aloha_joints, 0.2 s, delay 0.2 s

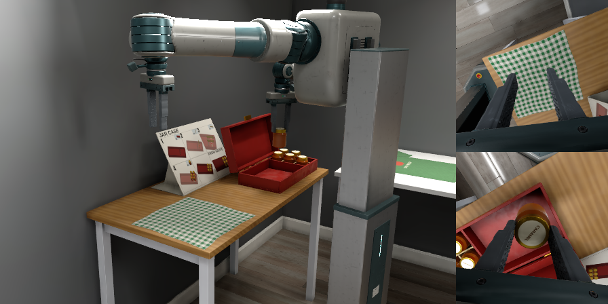R joints 63 50 -82 134 -112 93 -72, 419 -213 281, 0 0 -100, 43 90 1, 51. L joints 109 82 -113 126 -91 85 -48, 428 452 396, 0 0 -100, 100 -3 0, 46. Torso joints 936. Base. Camera -736 1334 700, 66 -70 -26, -72 -69 1
[1.902, 1.431, -1.980, 2.205, -1.586, 1.476, -0.837, 0.36, 1.091, 0.867, -1.423, 2.339, -1.950, 1.616, -1.257, 0.40, 0.936, 0.000, 0.000, 0.000]

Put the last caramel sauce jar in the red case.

[1.902, 1.430, -1.981, 2.204, -1.586, 1.476, -0.837, 0.36, 1.071, 1.155, -1.375, 2.228, -1.894, 1.482, -1.572, 0.30, 0.936, 0.000, 0.000, 0.000]
